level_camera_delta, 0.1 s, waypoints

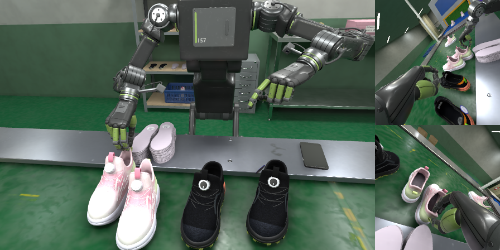R -204 418 674, -3 100 -9, -30 -10 -95, 14, tips 16 32 124, 23 60 125, 6 63 124, -10 41 61, -22 40 55. L 217 285 623, -27 95 -16, 84 31 44, 0, tips 33 -78 95, 29 -110 122, 5 -40 64, -10 -38 59, -22 -38 54. Camera 513, -1 46 89, 100 3 0

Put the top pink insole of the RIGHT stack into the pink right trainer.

R492502498500496501497t499503499i500500500m500499500r500500500l500500500 L500500500t500499500i500501500m500500501r500500501l500500500
